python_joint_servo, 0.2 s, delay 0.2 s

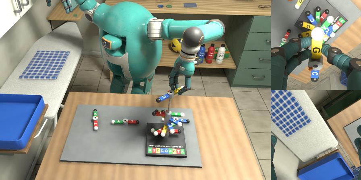R joints -10 147 64 90 -34 107 139, 313 -201 459, 0 0 -100, 0 100 0, 126, tips 0 -75 146, 12 74 147, -12 74 147. L joints 121 109 -93 87 -69 100 70, 387 529 300, 10 -8 -99, 42 91 -3, 12, tips 0 16 145, 12 -13 148, -12 -13 147. Torso joints 471. Base. Camera 1139 821 949, -64 -43 -64, -56 83 0
right.servo_j([-0.171, 2.562, 1.113, 1.562, -0.602, 1.873, 2.425])
right.gripper.move(0.126)
right.move_thumb(0.000, -0.075, 0.146)
right.move_index(0.012, 0.074, 0.147)
right.move_middle(-0.012, 0.074, 0.147)
left.servo_j([2.112, 1.899, -1.630, 1.525, -1.212, 1.745, 1.227])
left.gripper.move(0.012)
left.move_thumb(0.000, 0.016, 0.145)
left.move_index(0.012, -0.013, 0.148)
left.move_middle(-0.012, -0.013, 0.147)
torso.move(0.471)
base.move(0.000, 0.000, 0.000)

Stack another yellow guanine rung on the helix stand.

left.servo_j([2.084, 1.925, -1.644, 1.563, -1.198, 1.689, 1.242])
left.gripper.move(0.000)
left.move_thumb(0.000, 0.005, 0.141)
left.move_index(0.012, -0.004, 0.144)
left.move_middle(-0.012, -0.005, 0.144)
